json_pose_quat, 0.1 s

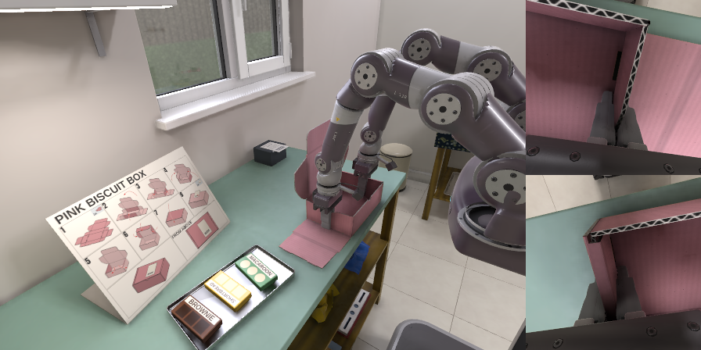R 432 -125 29, 5 0 -100, 1 100 0, 13. L 449 111 18, -1 0 -100, 1 100 0, 6. Base. Camera 109 774 600, 59 -65 -47, -77 -64 -8
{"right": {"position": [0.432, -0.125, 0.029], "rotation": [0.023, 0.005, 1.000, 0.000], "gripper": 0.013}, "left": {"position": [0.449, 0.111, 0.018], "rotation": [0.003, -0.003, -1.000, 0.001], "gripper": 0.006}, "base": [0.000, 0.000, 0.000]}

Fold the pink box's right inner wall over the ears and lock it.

{"right": {"position": [0.432, -0.124, 0.028], "rotation": [0.024, 0.004, 1.000, 0.000], "gripper": 0.007}, "left": {"position": [0.449, 0.112, 0.014], "rotation": [0.004, -0.002, -1.000, 0.002], "gripper": 0.000}}
